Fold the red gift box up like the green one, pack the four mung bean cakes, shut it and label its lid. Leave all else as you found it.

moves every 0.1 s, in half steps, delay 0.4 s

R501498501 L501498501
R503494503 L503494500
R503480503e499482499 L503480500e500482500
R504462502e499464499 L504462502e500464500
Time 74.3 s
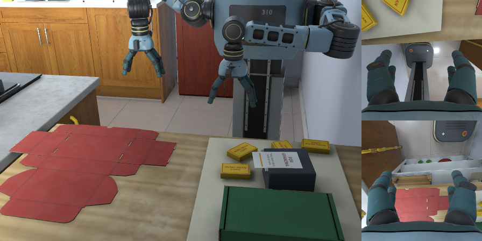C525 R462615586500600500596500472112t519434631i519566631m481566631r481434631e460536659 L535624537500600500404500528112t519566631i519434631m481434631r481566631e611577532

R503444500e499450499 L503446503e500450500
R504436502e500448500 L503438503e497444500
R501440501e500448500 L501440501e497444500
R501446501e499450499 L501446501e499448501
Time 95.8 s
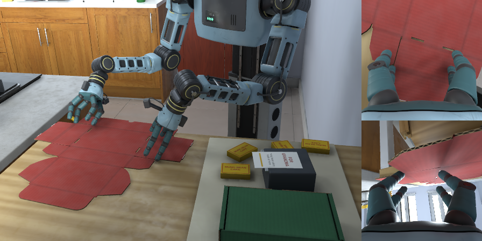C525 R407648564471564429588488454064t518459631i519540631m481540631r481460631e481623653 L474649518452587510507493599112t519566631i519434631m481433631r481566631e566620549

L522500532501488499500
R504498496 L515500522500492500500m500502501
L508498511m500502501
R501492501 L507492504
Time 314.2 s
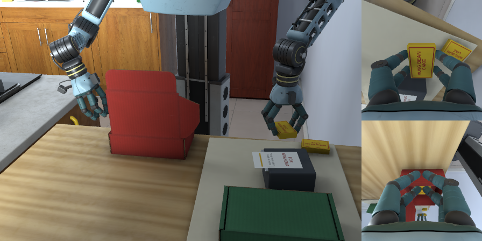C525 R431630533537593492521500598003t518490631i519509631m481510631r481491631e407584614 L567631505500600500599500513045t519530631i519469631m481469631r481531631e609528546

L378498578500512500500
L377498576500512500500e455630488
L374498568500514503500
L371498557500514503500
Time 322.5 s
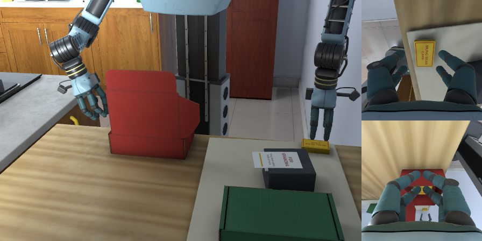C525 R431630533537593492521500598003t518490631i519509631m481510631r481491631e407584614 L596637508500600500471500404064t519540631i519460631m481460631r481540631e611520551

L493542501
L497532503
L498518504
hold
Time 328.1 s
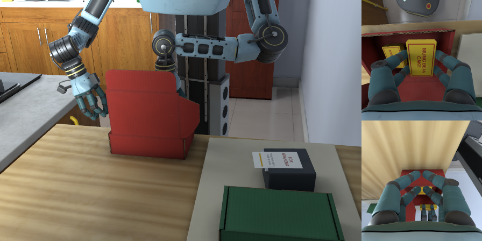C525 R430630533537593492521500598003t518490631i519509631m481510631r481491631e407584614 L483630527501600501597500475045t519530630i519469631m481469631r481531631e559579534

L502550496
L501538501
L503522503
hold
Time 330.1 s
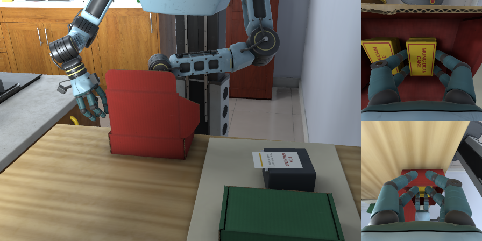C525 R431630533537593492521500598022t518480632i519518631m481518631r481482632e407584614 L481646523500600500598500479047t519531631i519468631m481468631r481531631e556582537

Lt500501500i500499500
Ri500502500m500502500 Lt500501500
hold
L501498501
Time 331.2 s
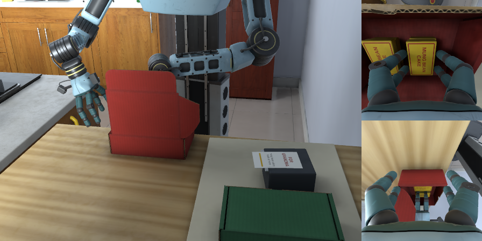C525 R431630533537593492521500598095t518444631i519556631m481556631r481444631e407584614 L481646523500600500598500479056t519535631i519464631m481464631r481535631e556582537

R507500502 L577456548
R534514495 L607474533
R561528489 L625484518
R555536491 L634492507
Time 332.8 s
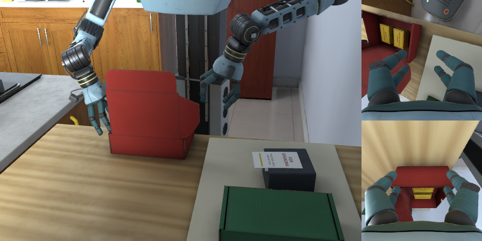C525 R439637531538592491521500598095t518444631i519556631m481556631r481444631e411586612 L520613517459591508591540505056t519536631i519464631m481464631r481536631e607538544

L414472497517462564500
Rm500499501r500501501 L432488507512472544500
hold
L486500505
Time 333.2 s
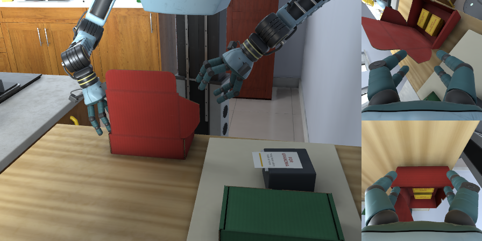C525 R439637531538592492521500598095t518444631i519556631m481557631r481444631e411586612 L515600503426567502564570531056t519536631i519464631m481464631r481536631e609529545

Rm500498501
hold
hold
hold
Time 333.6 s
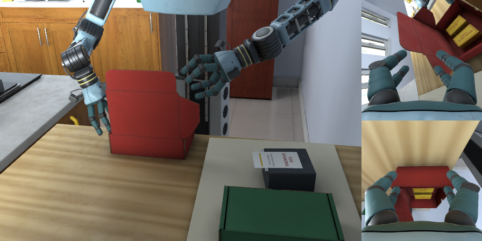C525 R439637531538592492521500598095t518444631i519556631m481557631r481444631e411586612 L504596502410543491535582546056t519536631i519464631m481464631r481536631e608535545

L496500501
Rm500497501 L494500500
hold
hold
hold
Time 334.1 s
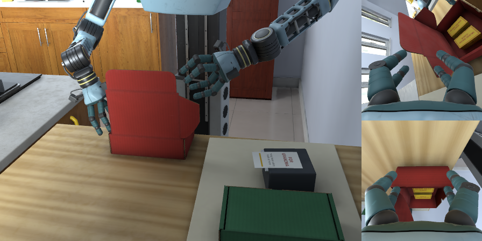C525 R439637531538592492521500598095t518444631i519556631m481557631r481444631e411586612 L503596502410542491534582546056t519536631i519464631m481464631r481536631e608536545

L476500507
L454500513
L437500518497500500500
L436498517494502500500
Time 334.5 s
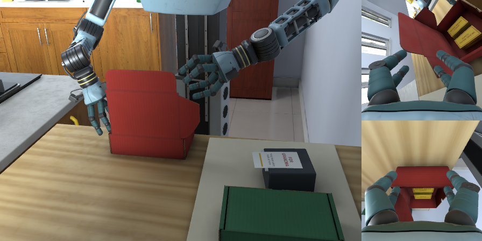C525 R439637531538592492521500598095t518444631i519556631m481557631r481444631e411586612 L503596502410542491534582546056t519536631i519464631m481464631r481536631e608537545

Rm500497502 L446500516487506498500
L461502515476510498500
L484506512460518496500
Rm500496501 L501510510451524495500
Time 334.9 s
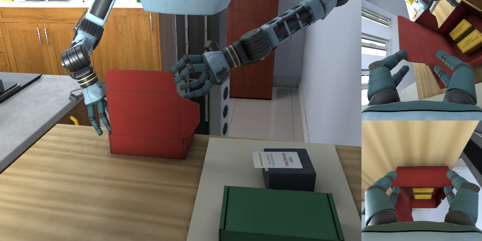C525 R439637531538592492521500598095t518444631i519556631m481557631r481444631e411586612 L495596504410542491534582546056t519536631i519464631m481464631r481536631e606541543

Rr500501501 L511512512444528493500
L514514514441528493500
L514516514438528493500
Rr500502501 L514518514438528493500r500501500e508500511
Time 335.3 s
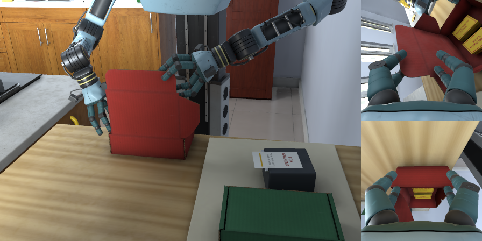C525 R439637531538592492521500598095t518444631i519556631m481557631r481444631e411586612 L489596506410542490537587533056t519536631i519464631m481464631r481536631e604546541

L512524513438528493500e507506513
L511530512439526494500r500503500e505512514
Rr500503501 L511542512448522495500m500502500
L508556511460518496500r500507501
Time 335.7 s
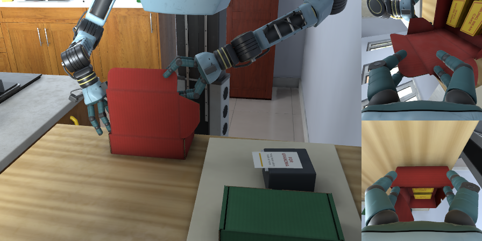C525 R439637532538592492521500598095t518444631i519556631m481556631r481443631e411586612 L491599509410542491543590489056t519536631i519464631m481463631r481535631e605547543

L504568510489506497500m500504500r500510501
L500570508511494500500m500507500r500510501
Rr500504500 L498550504517492500500m500510500
L500528503513494499500m500511500r500500499
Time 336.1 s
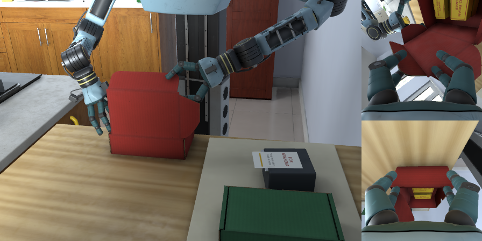C525 R439637532538592492521500598095t518444631i519556631m481556631r481443631e411586612 L493604512410542490541578453056t519536631i519464631m481460631r481530630e606549546

Lm500513500r500498500
Rr500504501 Lm500513499r500497500
Lm500514499
Lm500514499
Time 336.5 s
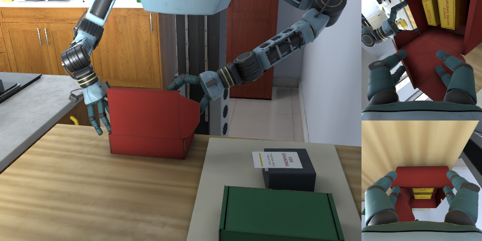C525 R439637532538592492521500598095t518444631i519556631m481556631r481443631e411586612 L494614513409541490541579454056t519536631i519464631m481457631r481539631e604557550

Rm500496501 Lm500515499
hold
Lm500515498
Rr500505502 Lm500515498
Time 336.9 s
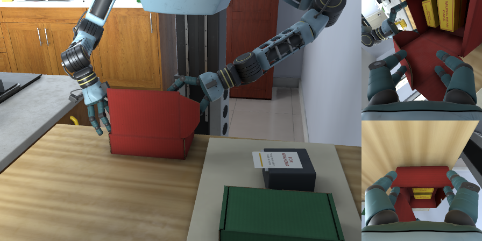C525 R439637531538592492521500598095t518444631i519556631m481556631r481443630e411586612 L494615514410542491541580456056t519536631i519464631m481460631r481537631e604558549

hold
hold
hold
hold
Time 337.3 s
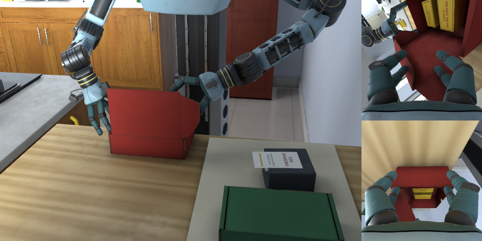C525 R439637532538592492521500598095t518444631i519556631m481556631r481443630e411586612 L494615514410542491541580456056t519536631i519464631m481462631r481536631e604558549

hold
Rm500496501 L500478497493502498500
L500454494490504498500m500510499
Rr500506502 L497438494506498500500
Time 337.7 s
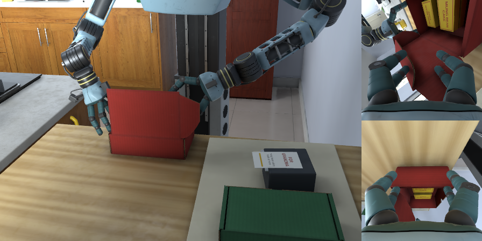C525 R439637532538592492521500598095t518444631i519556631m481556631r481443631e411586612 L494615514410542491542580456056t519536631i519464631m481465631r481536631e604557549

Rm500495502 L497438491525488503500m500505500
L512450489534484504500m500502500
L529464486531486504500m500499500
L538480488521490502500m500494501
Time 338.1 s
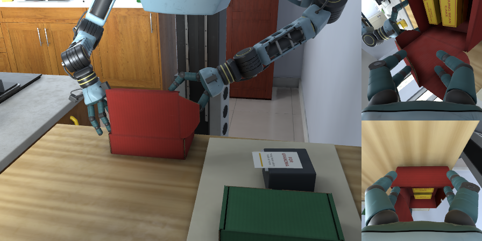C525 R439637532538592492521500598095t518444631i519556631m481556631r481443631e411586612 L494610513410542490541578453056t519536631i519464631m481470630r481536631e605555548

L540492490m500492501
L537498492m500492501
L536498491501500501500m500495500e511474509
Rm500494501 L531500492e510482510
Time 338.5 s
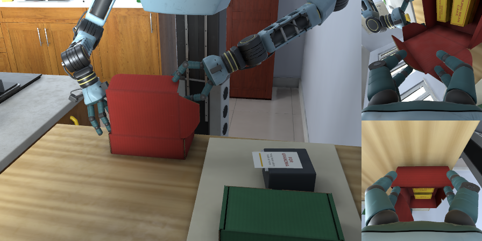C525 R439637531538592491521501598095t518444631i519556631m481557631r481444631e411586612 L497601511410542490543585471056t519536631i519464631m481473630r481536631e607545547

Rr500505501 L520500495
hold
hold
Rm500494502r500506501
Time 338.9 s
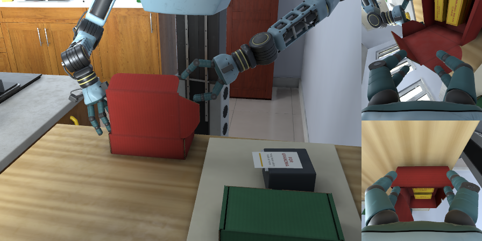C525 R439637531538592491521500598095t518444631i519556631m481557631r481444631e411586612 L504601509410542490543586474056t519536631i519464631m481465631r481536631e610539548

hold
Rm500493502 L501506499502500496500t500491500i500510500m500510500r500491500
L513518488506504492500t500488500i500512500m500512500r500488500e493492490
L525530476510506485500t500488500i500512500m500512500r500488500e494510494
L532538470512508480500t500488500i500512500m500512500r500488500e493526496
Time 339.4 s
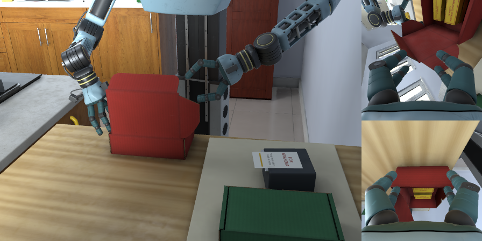C525 R439637531538592491521500598095t518444631i519556631m481557631r481444631e411586612 L506601509410542491543587474056t519536631i519464631m481464631r481536631e610538549

L536546465516508476500t500489501i500512500m500512500r500488500e492542500
L546560456520510469500t500498500i500505499m500505499r500494499e483558494
Rm500492502 L549570447525512462500t500494498i500511497m500511497r500488497
L525560448524514461500t500497499i500503499m500503499r500497499
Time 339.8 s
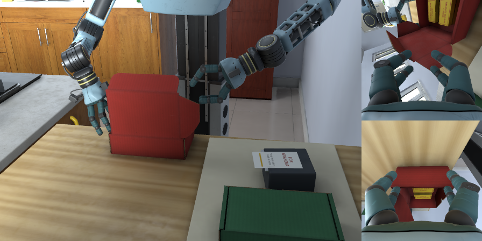C525 R439637531538592492521500598095t518444631i519556631m481557631r481444631e411586612 L509604506412547494547585476034t519524631i519474631m481475631r481526631e610538548

L497538459518512466500t500493499i500508498m500508498r500492498
L485516476510506479500t500502501i500497501m500497501r500502501
Lt500499499i500504499m500504499r500495499
Rm500491502r500506502 L496500498502500496500t500502501i500498502m500497502r500503502
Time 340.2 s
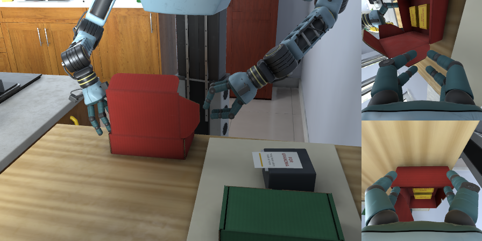C525 R439637531538592492521500598095t518444631i519556631m481557631r481444631e411586612 L518615499422562507561578483015t519516630i519485630m481485630r481515630e607548547

Lr500502501
hold
hold
L494498503t500499500i500501500m500501500r500499500
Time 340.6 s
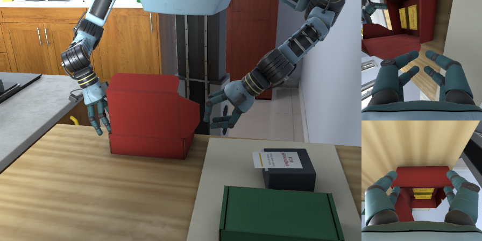C525 R439637531538592492521500598095t518444631i519556631m481557631r481444631e411586612 L516619495430570515569571486011t519514630i519487630m481488630r481512630e600557543

L480498508t500497500i500503500m500503500r500498500
L461498515t500496499i500506498m500506498r500495498
Rm500491502 L453500517t500496500i500504500m500504500r500496500
L456500517t500497499i500505498m500505498r500495499
L474500516t500498501i500501501m500501501r500499501
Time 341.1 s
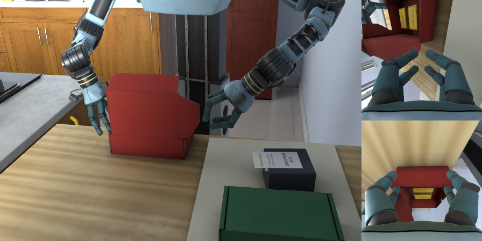C525 R439637531538592492521500598095t518444631i519556631m481557631r481444631e411586612 L516619494431571515569571486013t519515631i519486631m481486631r481514631e600557543

L491498517t500497499i500504499m500504499r500497499
L502498520t500501501i500498501m500498501r500502501
Rm500490503 L508500526t500500501i500499501m500499501r500501501
L506500530t500501501i500498501m500498501
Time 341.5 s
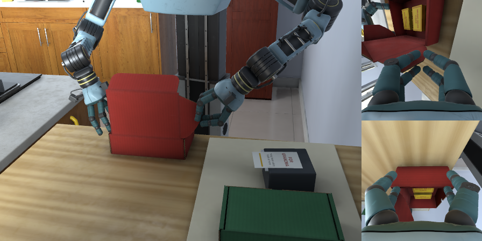C525 R439637531538592492521500598095t518444631i519556631m481557631r481444631e411586612 L510619497431571515569571486004t519511631i519490631m481490630r481510630e598559542

L504500533
L504500533
Rm500490502r500507502 L501500533
L498500532
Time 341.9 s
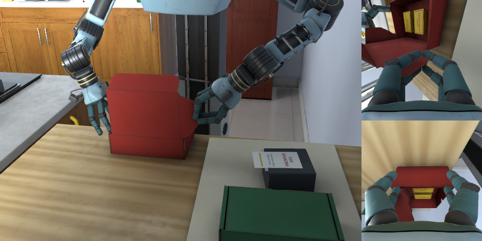C525 R439637531538592492521500598095t518444631i519556631m481557631r481444631e411586612 L509619500431571515569571486001t519509631i519492630m481492630r481509630e600558543

L495502532
L495504532
Rr500507501 L492504532
L489504529499498501500
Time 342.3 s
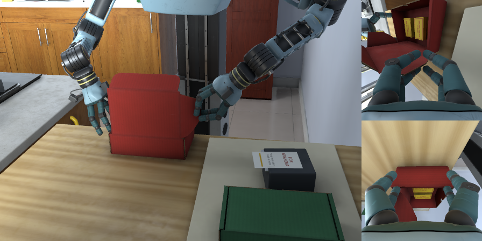C525 R439636531538592492521500598095t518444631i519556631m481557632r481444631e411586612 L510619506431571515569571486003t519509632i519491631m481491631r481510631e603555545

Rm500490501 L482502528496498501500m500499500
Rm500489501 L474500525493494501500
L467500523490492501500
L457498516487486501500
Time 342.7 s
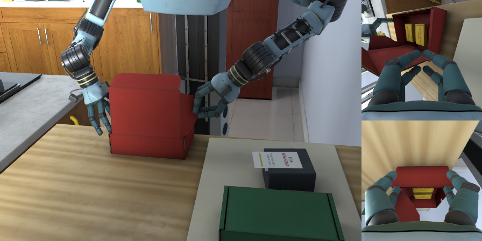C525 R439636531538592492521500598095t518444631i519556631m481557631r481444631e411586612 L509619512431571515569571486003t519509632i519491631m481491631r481510631e604553546

L446498507484484504500m500497501
Rr500508502 L439496500482480504500
L438498493479478507500m500496502
L442498486477478505500m500495503
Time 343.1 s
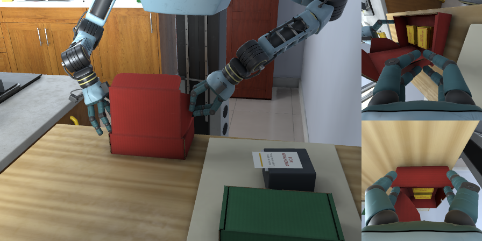C525 R439637531538592492521500598095t518444631i519556631m481556631r481443631e411586612 L505620516430571509569571485003t519509632i519491631m481492630r481510631e605552546

L447500479477478505500m500493503
Rm500489502 L455500474480480505500
Rm500489503r500509503 L465502470482482504500m500493502
L472504465486486503500
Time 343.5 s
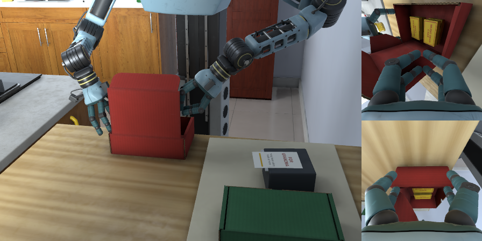C525 R439637532538592492521500598095t518444631i519556631m481556631r481443631e411586612 L496620516428569494569570486003t519509632i519491631m481494629r481510631e602558547

L477506467490490501500
L485504476
Rr500510502 Lm500499501
Lm500503499
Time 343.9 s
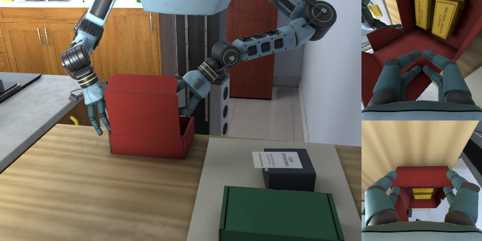C525 R439637532538592492521500598095t518444631i519556631m481556631r481443631e411586612 L488619512428565477569571485003t519509632i519491631m481491631r481510631e597569550

hold
hold
Rr500510501
L497500497500500500500m500501500
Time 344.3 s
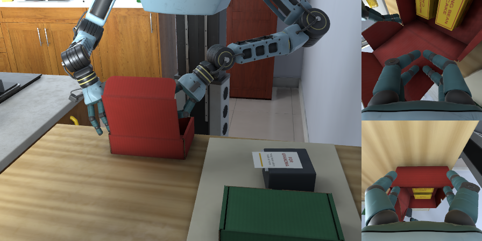C525 R439636532538592492521500598095t518444631i519556631m481556631r481443631e411586612 L485620507429564471569571485003t519509632i519491631m481486632r481510631e594573551

Lr500499500
Lm500501500
Rr500510502 L497500500
L499500501
L504500510503502500500
